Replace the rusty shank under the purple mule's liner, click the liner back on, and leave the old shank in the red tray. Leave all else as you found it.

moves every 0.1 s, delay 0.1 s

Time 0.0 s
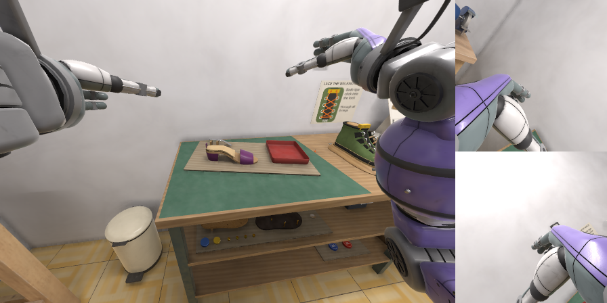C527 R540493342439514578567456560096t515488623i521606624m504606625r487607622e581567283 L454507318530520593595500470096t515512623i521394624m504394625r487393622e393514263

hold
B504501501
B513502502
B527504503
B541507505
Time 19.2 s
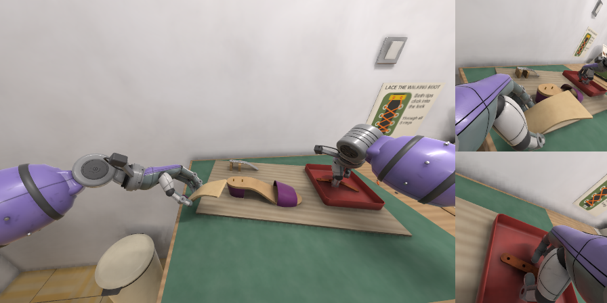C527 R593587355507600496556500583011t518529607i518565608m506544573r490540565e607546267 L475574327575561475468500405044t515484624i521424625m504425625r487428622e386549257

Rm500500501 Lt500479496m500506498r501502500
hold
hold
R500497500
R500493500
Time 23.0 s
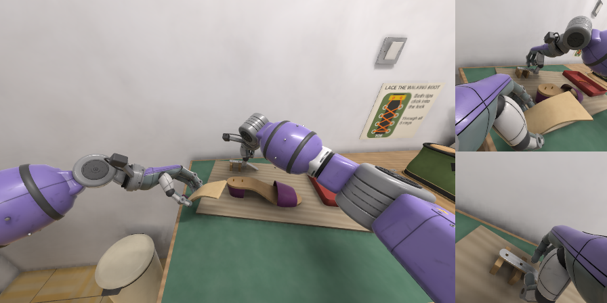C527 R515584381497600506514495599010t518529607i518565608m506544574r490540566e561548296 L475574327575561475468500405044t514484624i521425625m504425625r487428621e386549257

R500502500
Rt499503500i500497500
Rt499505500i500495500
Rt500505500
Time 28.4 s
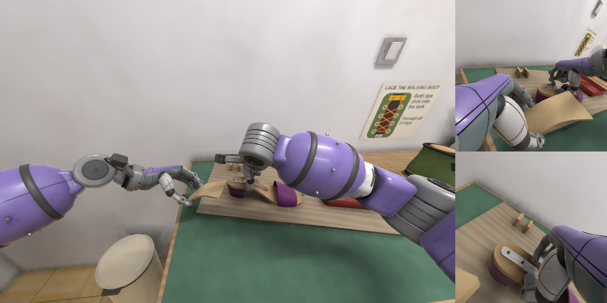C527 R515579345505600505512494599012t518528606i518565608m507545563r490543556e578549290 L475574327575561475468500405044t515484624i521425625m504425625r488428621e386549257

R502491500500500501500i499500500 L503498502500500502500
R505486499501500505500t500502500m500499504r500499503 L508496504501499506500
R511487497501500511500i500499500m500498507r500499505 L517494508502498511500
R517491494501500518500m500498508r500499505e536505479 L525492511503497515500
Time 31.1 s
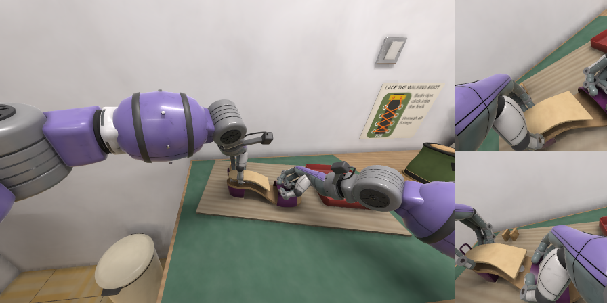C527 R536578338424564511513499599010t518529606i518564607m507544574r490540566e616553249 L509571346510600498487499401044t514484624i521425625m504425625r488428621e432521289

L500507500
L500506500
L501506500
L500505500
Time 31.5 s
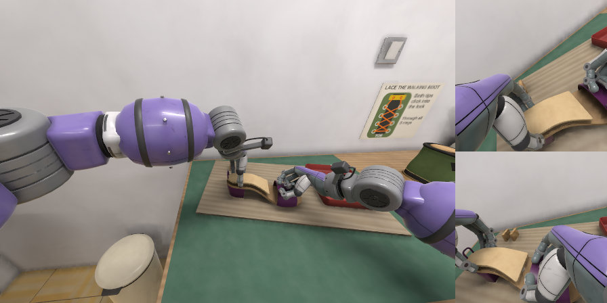C527 R536578338424564511513499599010t518529606i518565607m507544574r490540566e616553249 L509574346510600498487500401044t514484624i521425625m504425625r488428621e432522289

L500504501
L500503501
R499505500
L500502500
Ri499502502
hold
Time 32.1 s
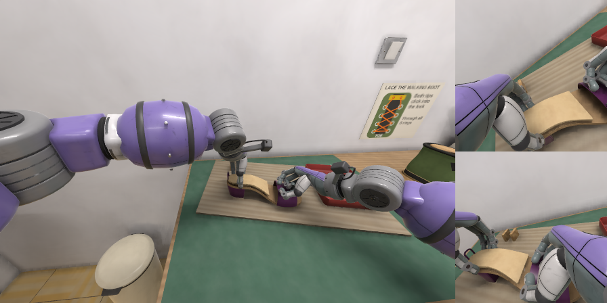C527 R536578338424564511513499599010t518529606i518565608m507544574r490540566e616553250 L509574346510600499487500401047t514486624i521424626m504424625r487428622e432523289

Lt500489499i500506500m500503500r500502500
Ri499503502 Lt500499500i500501500m500501500r500501500
Lt500501500i500499500m500499500r500499500
Lt500501500i500498500m500498500r500498500
Lt500501500i500498500m500497500r500497500
Lt500502500i500497500m500497500r500497500
Lt500505500i500495500m500494500r500491500
Lt500503500
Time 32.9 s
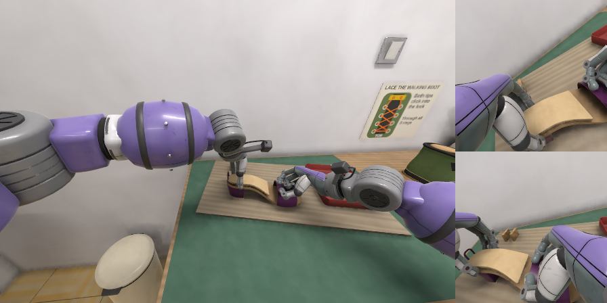C527 R536578338424564511513499599010t518529606i518565608m507544574r490540566e616553250 L509575346510600498487500401053t514488624i521420626m504420625r487423622e432523289

Lm500497500r500494500
hold
L500498501
L500495500
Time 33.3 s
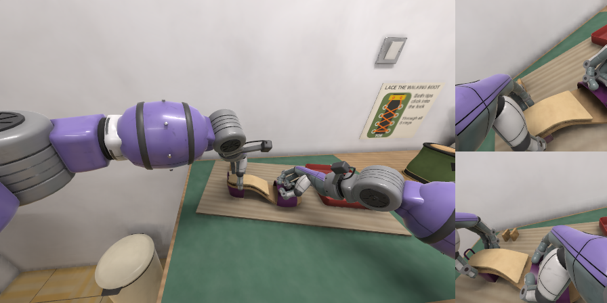C527 R536578338424564511513499599010t518529606i518565608m507544574r490540566e616553250 L509574346510600498487500401058t514490624i521417626m504417625r487417622e432523289

Ri499504502 L500490499
L499487498500500501500
L499487492
L499492482
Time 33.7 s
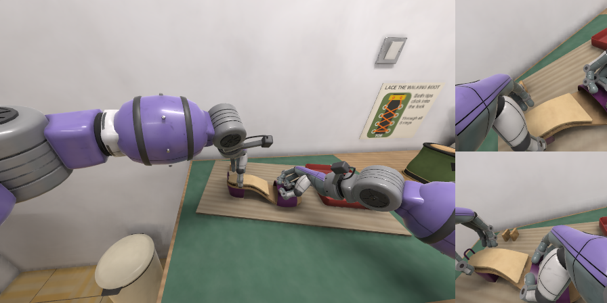C527 R536578338424564511513499599011t518529606i518565607m507544574r490540566e616553249 L508570345509600498487500401058t514490624i521417626m504417625r487417622e432520288

L498499479
L498505482
L499510489
Ri499503503 L500512495
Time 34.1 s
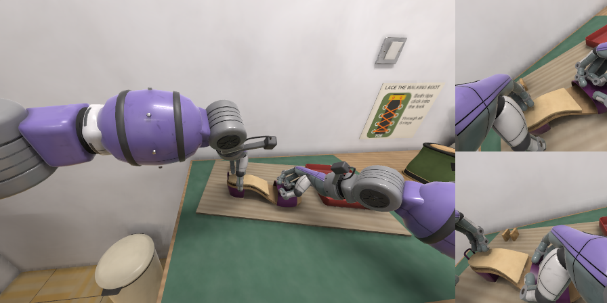C527 R536578338424564511513499599011t518529606i518565607m507544574r490540566e616553250 L508570337509600499487500401058t514490624i521417626m504417625r487417622e428519287

Ri498503503 L500513500
L500516500
L500518499
L500519499m499499503
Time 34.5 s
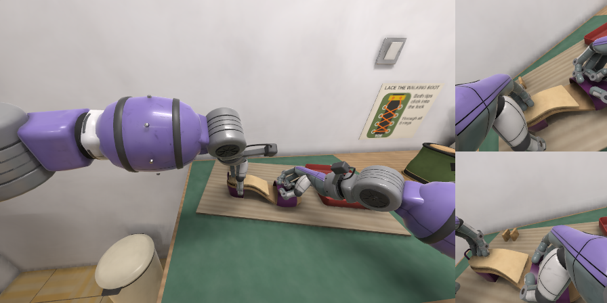C527 R536578338424564511513499599011t518529606i517565608m507544574r490540566e616553250 L508572337509600502487503401057t514490624i521418625m504418623r487417622e428520288

hold
L499516499i501499500
L499511499m500499504
L499504499m500498504e502496501
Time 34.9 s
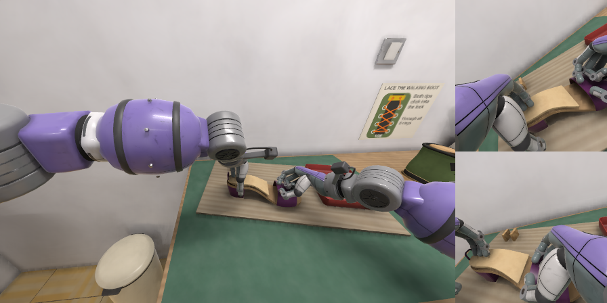C527 R536578338424564511513499599011t518529606i517565608m507544574r490540566e616553250 L508572337509600503487504401057t514490624i521418625m504418623r487417622e428520288

L500497502
Ri499503501 L500493508
L501494516
L502498523m500500499
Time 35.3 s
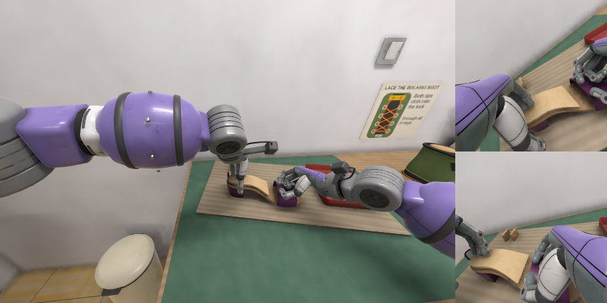C527 R536579338424564511513499599011t518529606i518565608m507544574r490540566e616553250 L508570339509600499487500401058t514490624i521417625m504416627r487417622e430518287

L502505521m500501498
L501510514
L500512505
Ri499503503 L500512501
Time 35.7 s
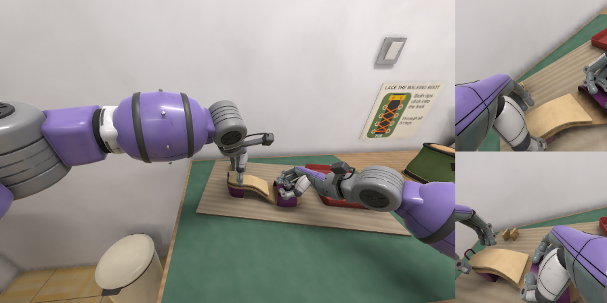C527 R536579338424564511513499599011t518529606i518565607m507544574r490540566e616553250 L509572345509600498487499401058t514490624i521417625m504417625r487417622e432521289

L500508501
hold
hold
L499501500t501497500i500503500m500503500r500503500
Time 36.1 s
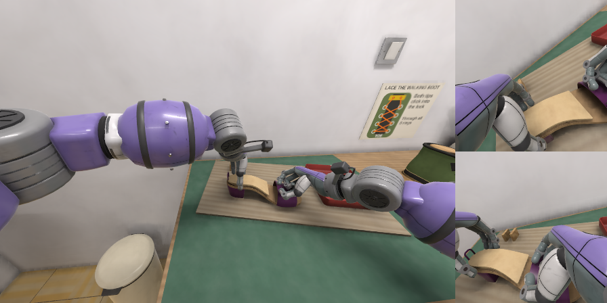C527 R536579338424564511513499599011t518529606i518565608m507544574r490540566e616553250 L509575346509600498487500401058t514490624i521417625m504417625r487417622e432522289

Lt501491500i500509500m500508500r500508500
Lt500488500i500512500m500512500r500512500
Lt500499500i500501500m500501500r500505500
Lt500496499i499501499m500499499r500502500
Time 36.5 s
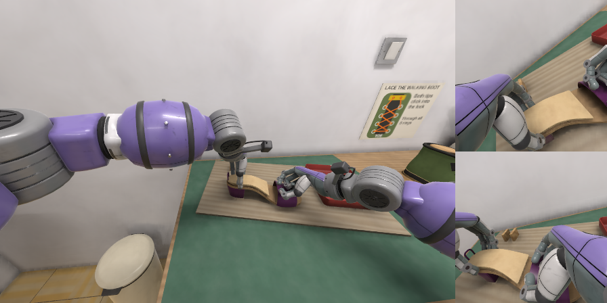C527 R536579338424564511513499599010t518529606i518565608m507544574r490540566e616553249 L508575346509600499487500401046t515485625i522423626m504423626r487427622e432522289

Ri498504502 Lt501488498i499505499m500501499r500499500
Lt501483497i499509499m500504499
L500500501t501485498i500509499
L500499501t501484497i500511498m500507499r500504500
L500498501i500512498r500503500
Lt501483497
Li500511499r500503499
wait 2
Lt500491499i500505499m500503499r500501500
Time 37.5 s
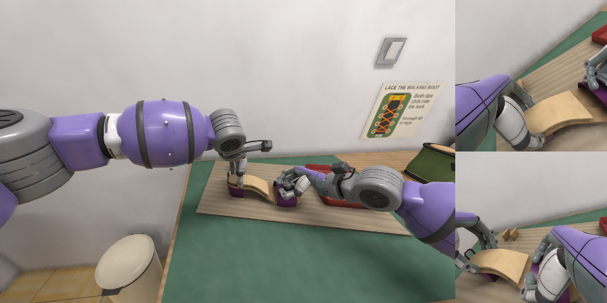C527 R536579338424564511513499599011t518529606i517565608m507544574r490540566e616553249 L508574346509600498487500401046t515484624i521423625m504423625r487427622e432522289

Lt500499500i500500499m500499500r500499500
Lt500501500i500499500
Lt500501500i500498500m500498500r500498500
Ri498503503 Lt500502500i500498500m500498500r500497500
Lt500502500i500497500m500497500r500497500
Lt500505500i500496500m500496500r500491500
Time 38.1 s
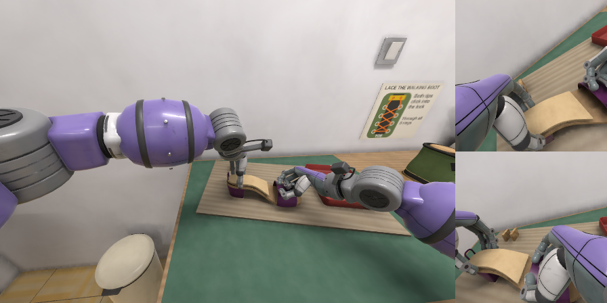C527 R536579338424564511513499599011t518529606i517565608m507544574r490540566e616553250 L508574346509600499487500401051t515486624i521420625m504421625r487424622e432522289

Lt500504500
Lt500502500
Lr501499500
R499503500t499495501i497510502 L500498500t500504500i500495500m500495500r501495500
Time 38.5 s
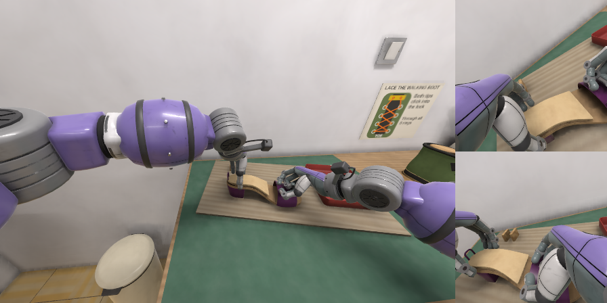C527 R536579338424564511513499599011t518529606i517565608m507544574r490540566e616553250 L508574346509600498487500401057t515489624i521417625m504418625r487416622e432522289

R499501500t499489502i497517501 L500494500t500510500i500490500m500489500r500490500
R499496500t498488503i495524503 L500488501t500512500i500488500m500488500r500488500
R500490499t498489502i495521502 L499482501500500499500
R504484498500500501500t499494501i497512501 L494477499499500495500
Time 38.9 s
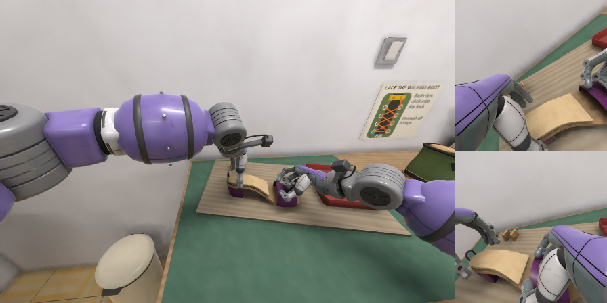C527 R536576337424564510513500599037t515515609i514590611m507544574r490540566e616553249 L508568345510599498487500401082t515502624i522404625m504405625r488404622e432520288

R511479497i500496500 L485476497499500489500
R518477495500500502500i501490500 L475478495498500482500
R523476494500500503500 L466482494497500476500
R528476493500500504500 L460485492496499471500
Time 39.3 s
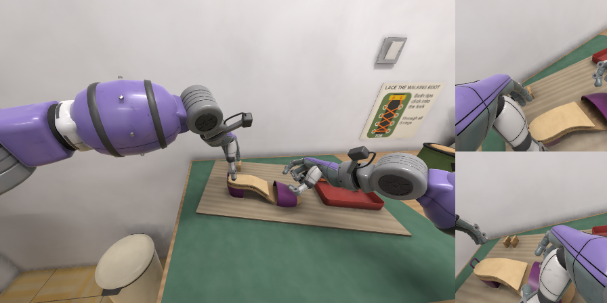C527 R542567335422562511514500599035t516513609i515582611m507544574r490540566e619546244 L500560344532595496487500401083t515502624i522404625m504405625r488404622e416522283

R530477492500500504500 L458487491495500469500
R530477492501500504500 L459488492495500469500
R528479492501500504500 L463489493496500472500
R522484494 L472492494497500478500e472518473
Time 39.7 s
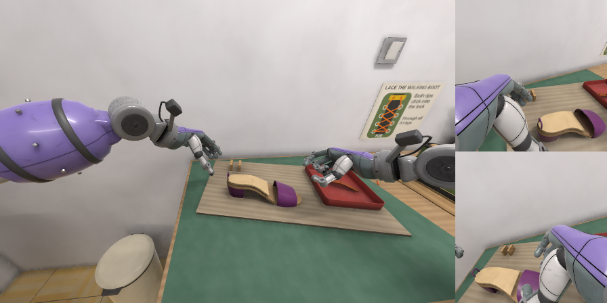C527 R554558332419558512514499599034t515513609i515581611m507544574r490540566e623537235 L485554340568573491487500401083t515502624i522404625m504405625r488404622e395534270

R516488496500499502500 L480495496498500484500
R508493498 L489497498499500491500
L495499499499500496500
hold
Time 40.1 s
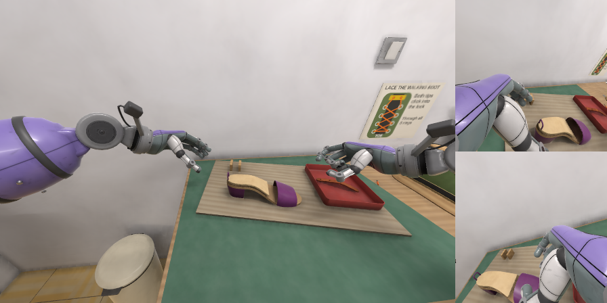C527 R559554331418556511513500599034t515513609i515581611m507544574r490540566e623534232 L480552339578561490487500401083t515502624i522404625m504405625r488404622e390537264

hold
hold
hold
hold
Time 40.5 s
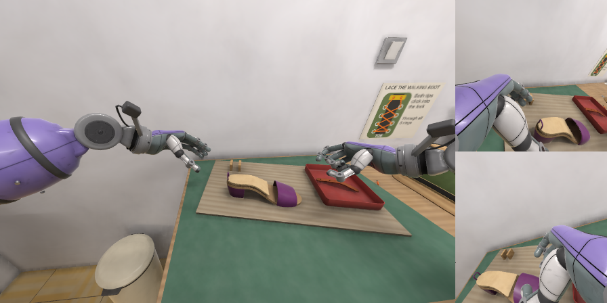C527 R558554331418556511513500599034t515513609i515581611m507544574r490540566e623534232 L480552339578561490487500401083t515502624i522404625m504405625r488404622e390537264

hold
hold
hold
hold
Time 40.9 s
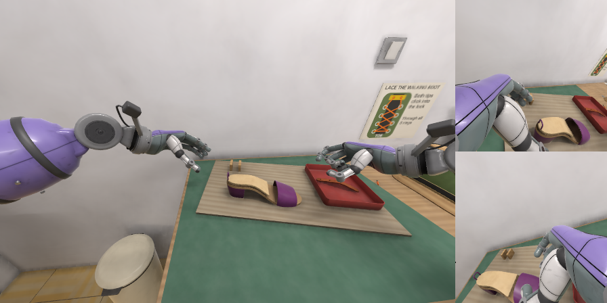C527 R558554331418556511513500599034t515513609i515581611m507544574r490540566e623534232 L480552339578561490487500401083t515502624i522404625m504405625r488404622e390537264

done
